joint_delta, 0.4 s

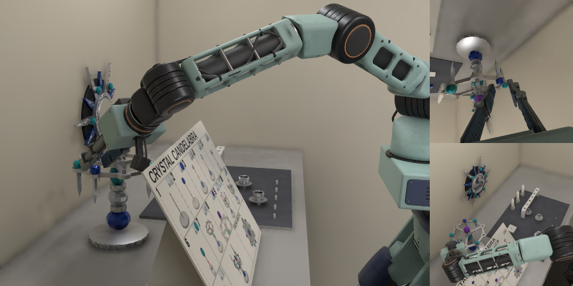R joints -50 62 -20 50 -41 63 -82, 712 308 1008, 64 -49 -59, 62 79 2, 36. Torso joints 353. Base. Camera 338 1184 1268, 15 -96 -23, -99 -16 2

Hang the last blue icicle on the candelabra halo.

R520444515499518536450500 B500500500
